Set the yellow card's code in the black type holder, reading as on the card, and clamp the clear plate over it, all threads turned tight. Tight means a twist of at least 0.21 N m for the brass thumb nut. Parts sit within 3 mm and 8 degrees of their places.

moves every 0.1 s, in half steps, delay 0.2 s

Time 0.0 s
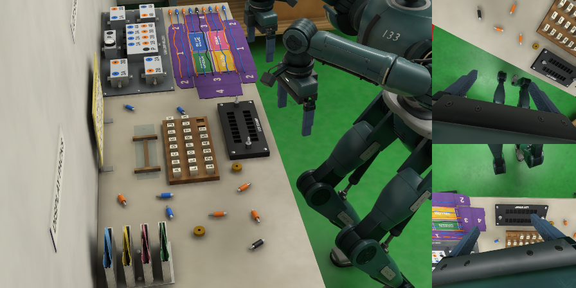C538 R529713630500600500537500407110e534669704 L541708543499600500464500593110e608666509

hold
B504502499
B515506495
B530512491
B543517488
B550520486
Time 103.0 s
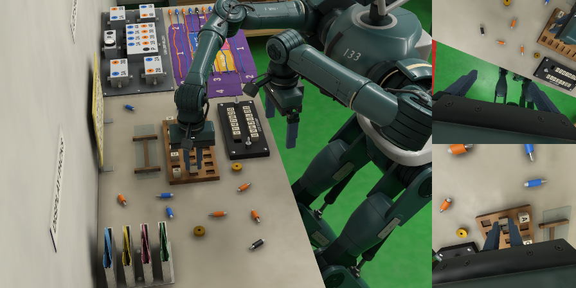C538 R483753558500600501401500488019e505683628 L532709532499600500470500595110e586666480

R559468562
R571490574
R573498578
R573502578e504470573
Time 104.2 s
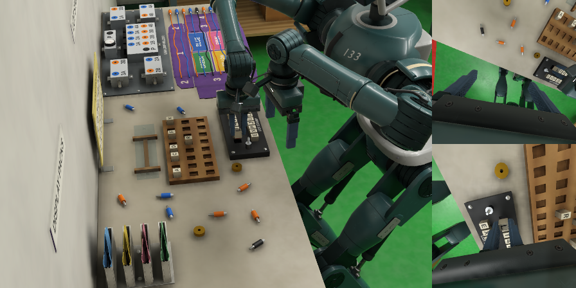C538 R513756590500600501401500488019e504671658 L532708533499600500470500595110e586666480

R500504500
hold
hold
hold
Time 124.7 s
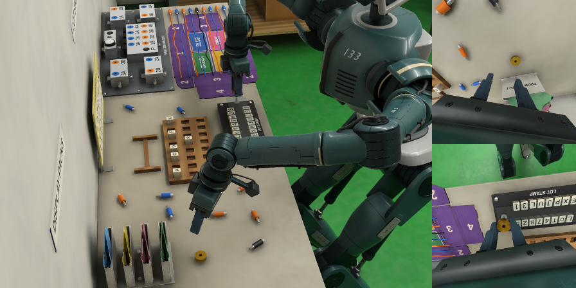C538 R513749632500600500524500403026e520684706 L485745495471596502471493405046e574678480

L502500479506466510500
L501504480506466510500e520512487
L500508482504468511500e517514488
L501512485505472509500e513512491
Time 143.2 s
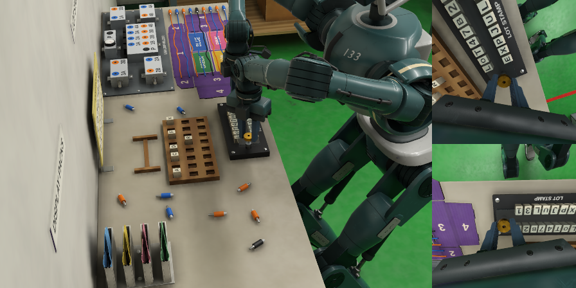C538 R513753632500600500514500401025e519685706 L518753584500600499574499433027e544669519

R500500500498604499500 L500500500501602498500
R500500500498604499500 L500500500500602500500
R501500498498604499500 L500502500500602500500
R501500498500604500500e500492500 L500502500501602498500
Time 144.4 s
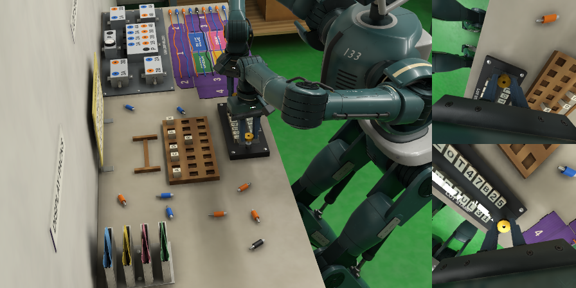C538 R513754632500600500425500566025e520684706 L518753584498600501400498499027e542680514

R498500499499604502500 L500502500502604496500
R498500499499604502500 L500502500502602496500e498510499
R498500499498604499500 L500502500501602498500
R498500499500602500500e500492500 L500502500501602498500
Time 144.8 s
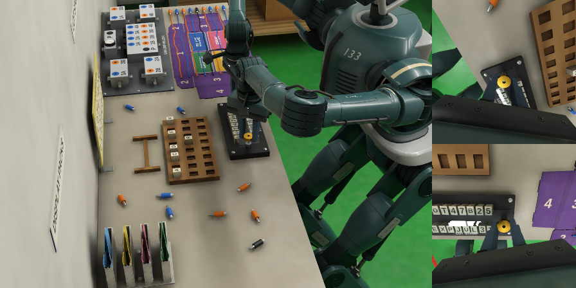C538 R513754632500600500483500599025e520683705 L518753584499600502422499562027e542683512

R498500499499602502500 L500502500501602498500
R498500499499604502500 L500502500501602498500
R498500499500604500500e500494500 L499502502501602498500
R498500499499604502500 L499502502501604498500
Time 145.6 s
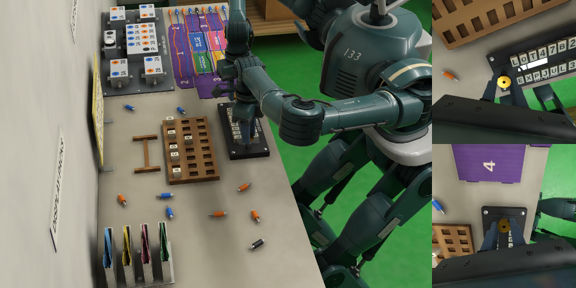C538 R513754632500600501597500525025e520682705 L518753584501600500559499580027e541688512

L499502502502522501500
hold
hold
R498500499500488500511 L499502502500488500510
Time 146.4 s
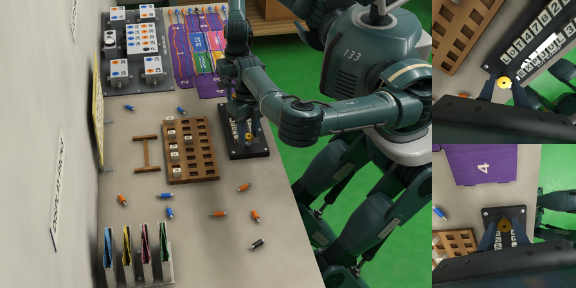C538 R513754632500600500593500536036e520682705 L518753584502600500574499567037e541689513

R499500502500390500500e502502501 L500500500499390502500
R499500502502390501500 L500500500499390502500
R500500500502390501500 L500500500499390502500e503486499
R500500500500390500500 L500500500499390502500
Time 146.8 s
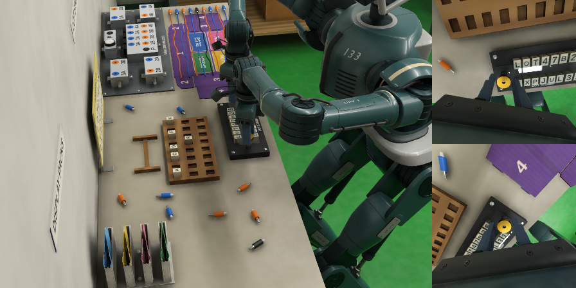C538 R513753632500600500540500592036e520683705 L518753584501600501504499600037e541687512

R500500500500390500500 L499500502499390502500
R500500500500390500500e500502500 L500500500500390500500e504482502
R501500498500390500500 L498500499500388500500
R501500498500388500500 L500500500499388502500
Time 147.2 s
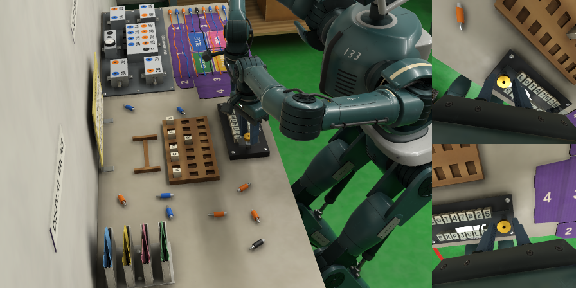C538 R513754632500600500459500591036e520684706 L518753584500600501429499571037e542683513

R500502500500388500500e500500500 L500500500499390502500
R499500502500390500500 L500500500499390502500
R500498500502390501500 L500500500499390502500
R500500500500390500500 L500500500499390502500
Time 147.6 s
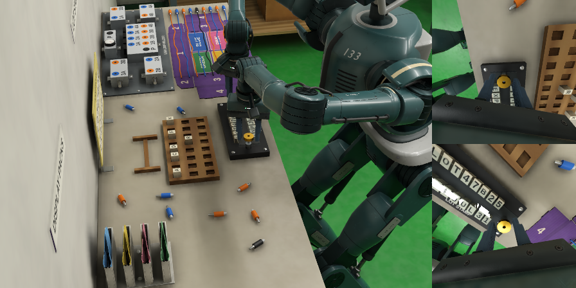C538 R513754632500600500405501531036e520684706 L518753584499600501400499495037e542680514

R500500500500390500500e500500500 L500500500499390502500
R500500500500390500500 L500500500499390502500
R500500500500390500500 L501498498499390502500e504476511
R500502500500390500500 L500498500500390500500
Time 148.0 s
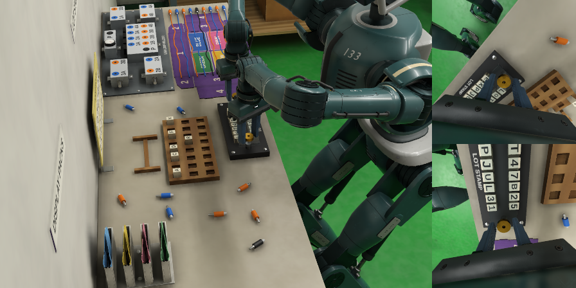C538 R513753632500600500418500442036e519685706 L518753584498600499444499417037e543677515

R500500500500390500500e500500500 L500500500500388500500
R500500500502390501500 L500500500499388502500
R500500500502390501500 L500500500499390502500
R500500500500388500500e502500501 L500500500500390500500e505474513
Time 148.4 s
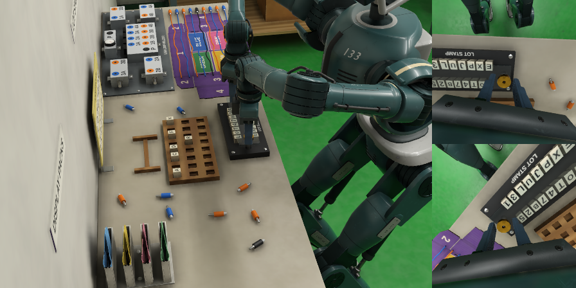C538 R513754632500600501487501401036e519685706 L518753584499600499524499403037e543672518

R500500500500388500500 L500500500500390500500
R500500500500390500500 L500498500497390501500
R500500500500398500500 L500500500497396501500
R500500500500436500500 L500500500500436500500
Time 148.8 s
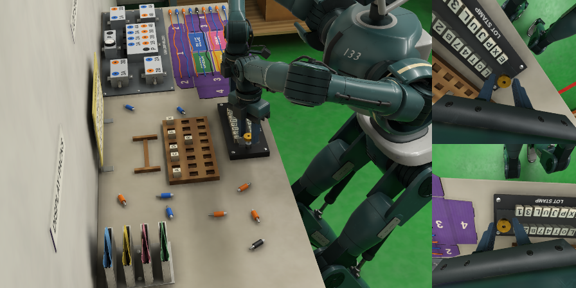C538 R513754632500600500565500424036e519686706 L518753584501600498588499452037e545667521

Re500496500 L500500500500478500500
R500500500500496500500
L500500500
hold
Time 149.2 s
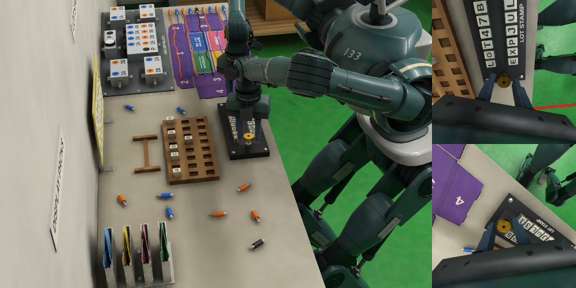C538 R513754632500600500584500445036e519686706 L518753584501600499598499479037e545665522

R500500500500502500464 L500500500500502500463
R500500500500506500500 L500500500500506500500
R500500500500518500500 L500500500500516500500
R500500500500552500500 L500500500501550498500
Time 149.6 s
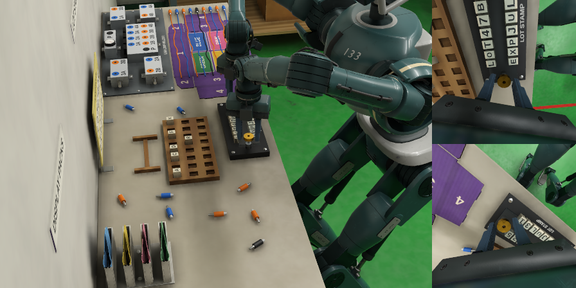C538 R513754632500600500584500445029e519686706 L518753584501600499597499478030e545665522

R500500500500584500500e501494498 L500500500501586498500
R500500500500600500500 L500500500503602499500
R500500500500604500500 L500500500501602498500
R500500500500604500500e499498502 L500500500501602498500
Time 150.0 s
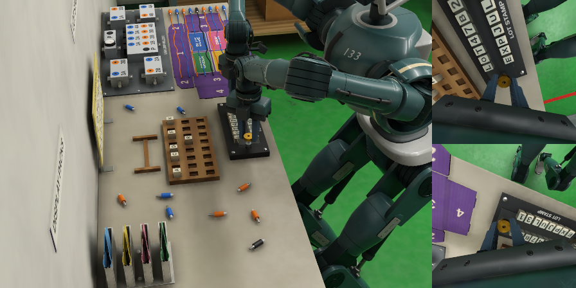C538 R513754632500600500551500414025e519686706 L518753584500600498578499437027e544669519

R500500500498604499500 L500500500501604498500
R500500500498602499500e503492499 L500500500501604498500
R500500500500602500500 L500502500501604498500e499512493
R500500500500604500500 L500502500500604500500
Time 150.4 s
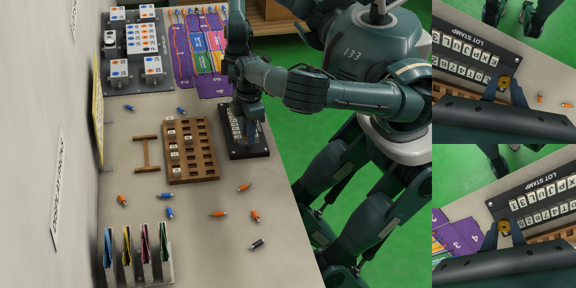C538 R513754632500600500475500403025e519685706 L518753584499600499511499401027e543674517

R500500500497604501500 L500502500500604500500
R501500498497604501500 L500502500501604498500
R501500498500604500500e499498502 L500502500501604498500
R501500498500604500500 L500502500501602498500
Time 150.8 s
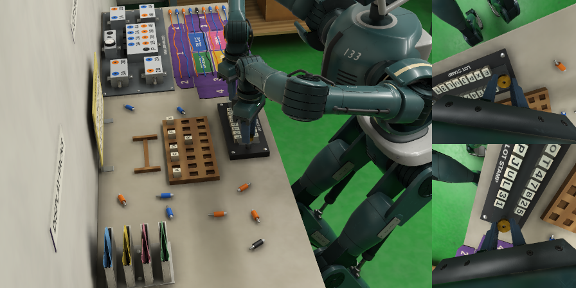C538 R513754632500600500415500448025e520685706 L518753584498600499438498421027e543677515

R499500497500604500500e500492500 L500502500501602498500
R498500499500604500500 L499502502501604498500
R498500499497604501500 L500502500501604498500
R498500499499604502500e502496501 L500502500503604499500e498512495
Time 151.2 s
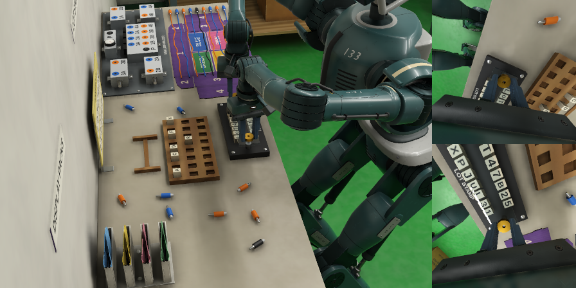C538 R513754632500600500403500523025e520684706 L518753584499600500401499486026e542681514

R498500499500602500500 L500502500501604498500
R498500499500604500500 L500502500501604498500
R498500499500604500500e500494500 L500502500501604498500
R498500499500604500500 L500500500501604498500
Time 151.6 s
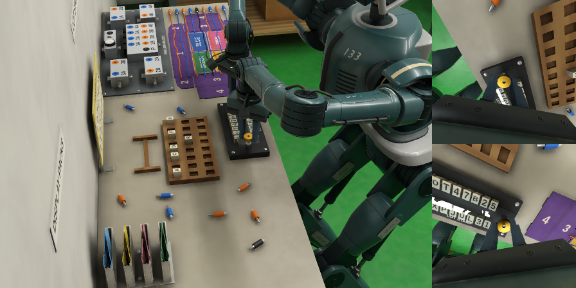C538 R513754632500600500447500585025e520684706 L518753584499600501420499560026e542684512

R498500499499604502500 L500500500501604498500
R498500499499604502500e502496501 L499500502501604498500e497508501
R498500499497604501500 L499500502501604498500
R498500499497604501500 L499500502501604498500
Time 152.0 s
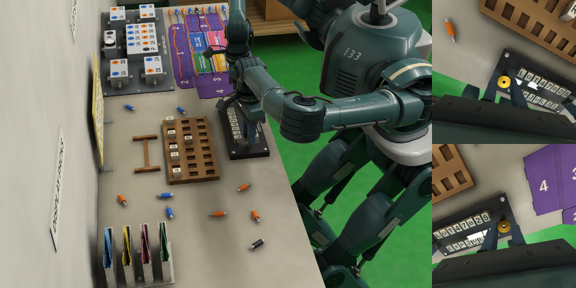C538 R513754632500600500522500598025e520683705 L518753584500600501485499599025e542687512

R498500499498602499500e501494498 L499500502501604498500
R498500499499602502500 L499500502501604498500
R498500499499596502500 L499500502502596496500e498502504
R498500499497562501500 L499500502502560496500
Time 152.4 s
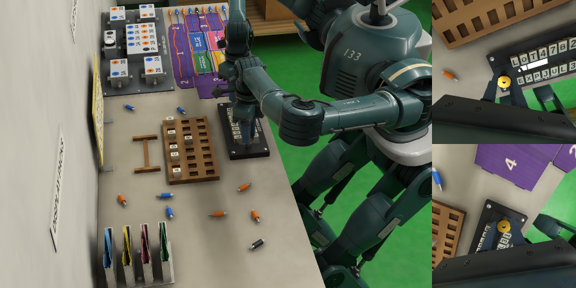C538 R513754632500600500584500555025e520682705 L518753584501600500559500581025e541689512

hold
R500500500500504500500
R500500500500500500500
R500500500500498500511 L499500502503498499511
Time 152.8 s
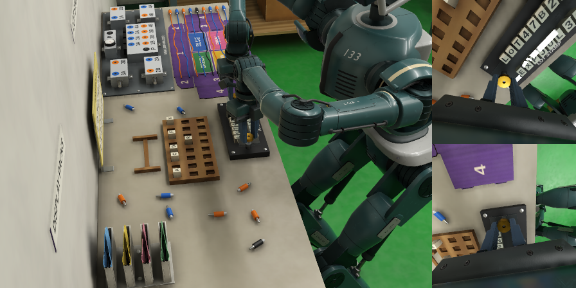C538 R513754632500600500598500521025e520682705 L518753584501600499584499554025e541689513

R500500500500488500500 L499500502502488501500
R500500500500472500500 L499500502500472500500
R500500500500438500500e500498500 L502500501500438500500
R500500500500406500500 L502500501500406500500
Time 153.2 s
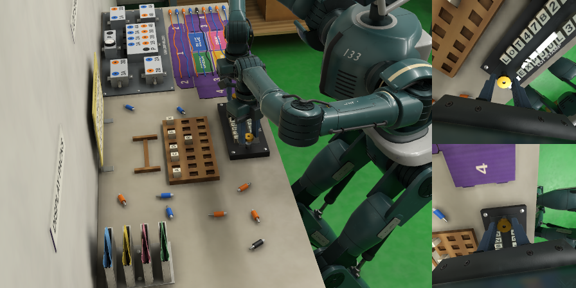C538 R513754632500600500595500530036e520682705 L518753584501600500578499562036e541688513

R500500500500392500500 L500500500500392500500
R499500502500390500500e502502501 L498502499500390500500
R499500502502390501500 L500500500499390502500
R500500500501390503500 L500500500499390502500
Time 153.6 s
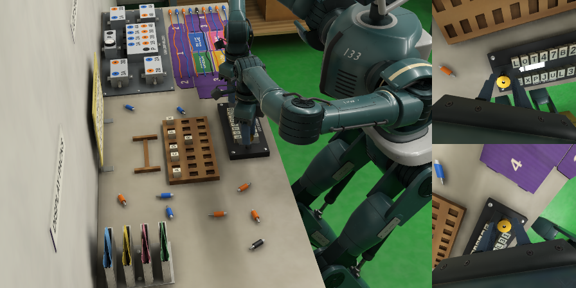C538 R513754632500600500549500587036e520683705 L518753584501600501514499599036e541687512

R501500498500390500500 L500500500499390502500
R500500500500390500500e500502500 L500500500500390500500
R500500500500390500500 L500500500500390500500
R500500500500390500500 L500500500499390502500
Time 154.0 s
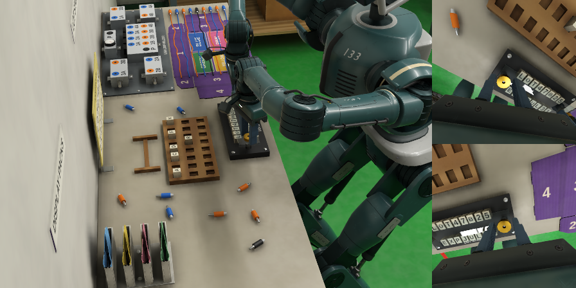C538 R513754632500600500469500595036e520684706 L518753584500600502437499578036e542685512

R500502500500390500500e500500500 L500500500499390502500e504478506
R500500500500388500500 L500500500499388502500
R500498500500388500500 L500500500499388502500
R500500500500390500500e500502500 L500500500500390500500
